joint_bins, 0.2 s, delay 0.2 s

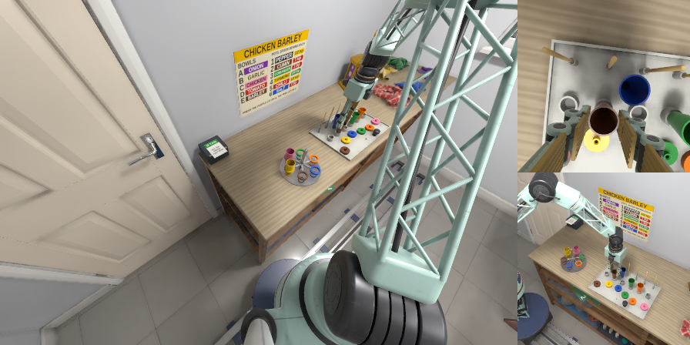R joints 23 47 90 0 43 -57, 821 -328 102, 0 0 -100, 57 -82 0, 43. Torso joints 166. Base. Camera 52 205 736, 58 -4 -81, -7 -100 0

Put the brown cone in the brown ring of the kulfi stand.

128 126 128 128 130 128 52 128 128 128 128
